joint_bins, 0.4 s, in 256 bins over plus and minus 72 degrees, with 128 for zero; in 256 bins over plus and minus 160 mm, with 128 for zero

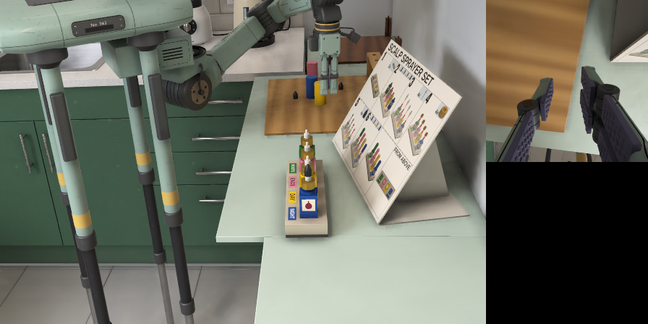R joints -25 109 63 110 -119 -107 105, 550 -225 1032, -1 0 -100, -32 -95 0, 30. Torso joints 604. Base. Camera -245 -1577 1585, 33 83 -44, 91 -40 -7

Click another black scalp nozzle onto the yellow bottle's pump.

129 129 141 105 138 130 155 63 129 128 128 128
